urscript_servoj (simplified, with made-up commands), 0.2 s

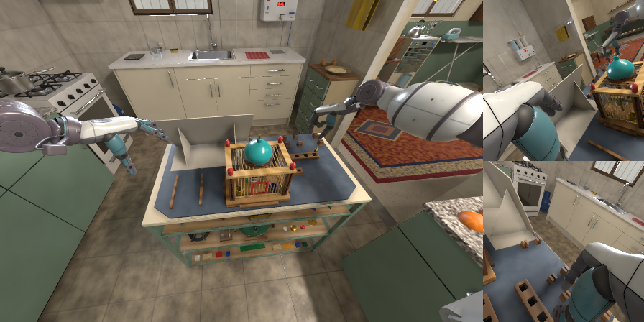R joints 91 75 -69 88 101 -52 -13, 742 -515 170, -6 15 -99, 93 37 0, 17, tips 22 32 153, 23 85 155, 8 55 93. L joints 121 72 -97 123 90 -35 11, 646 181 279, 8 -28 -96, -72 65 -25, 119, tips 21 14 152, 30 -129 154, 5 -130 155. Torso joints 450. Base. Head -14 46. Camera 209 -19 627, 68 -16 -72, -24 -97 0
right: servoj([1.5953, 1.3074, -1.2103, 1.5301, 1.7564, -0.9048, -0.2264])
right: rq_move(218)
right: set_thumb([0.022, 0.032, 0.153])
right: set_index([0.023, 0.085, 0.155])
right: set_middle([0.008, 0.055, 0.093])
left: servoj([2.1112, 1.2482, -1.6981, 2.1411, 1.5683, -0.6023, 0.1861])
left: rq_move(0)
left: set_thumb([0.021, 0.014, 0.152])
left: set_index([0.030, -0.129, 0.154])
left: set_middle([0.005, -0.130, 0.155])
set_torso([0.450])
set_base([0.000, 0.000, 0.0000])
set_head([-0.2377, 0.7982])

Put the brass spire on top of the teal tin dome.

right: servoj([1.5477, 1.2642, -1.1910, 1.3825, 1.8357, -0.9102, -0.4069])
left: servoj([2.1108, 1.2482, -1.6981, 2.1405, 1.5704, -0.6023, 0.1844])
left: set_thumb([0.021, 0.013, 0.152])
set_base([0.000, 0.000, -0.0001])
